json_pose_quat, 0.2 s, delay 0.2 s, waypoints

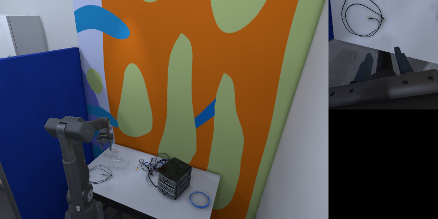R 371 -193 308, 0 0 -100, -25 -97 0, 50. Camera -946 -96 1227, 84 -35 -42, -37 -93 4
{"arm": {"position": [0.371, -0.193, 0.308], "rotation": [0.001, 0.992, -0.127, 0.001], "gripper": 0.050}}

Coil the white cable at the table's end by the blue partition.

{"done": true}
